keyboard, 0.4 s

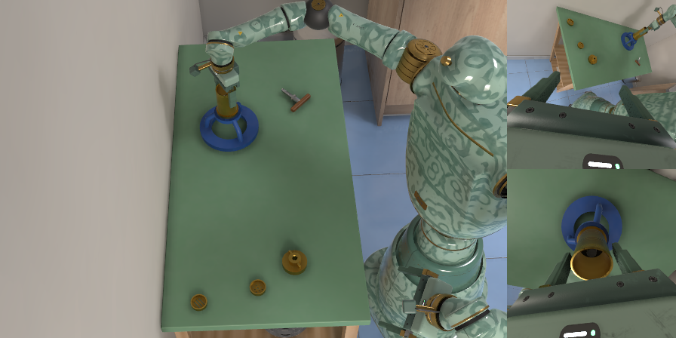R -142 1534 1404, 0 100 0, -50 0 86, 74. L 245 1308 617, -51 67 54, 39 -38 84, 110. Base. Camera 1698, -3 81 59, 100 4 0

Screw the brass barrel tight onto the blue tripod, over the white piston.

R> q51
